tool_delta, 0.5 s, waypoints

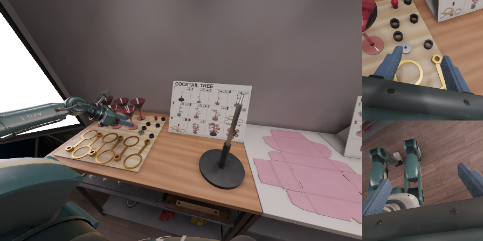R 305 190 -26, 0 100 0, 90 0 -43, 110. L -266 340 491, 54 67 51, 68 0 -73, 64. Base. Head 25 34. Camera 496, 0 56 83, 100 0 0

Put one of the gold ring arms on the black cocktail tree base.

R500500500 L408425502507500494472 B500500500
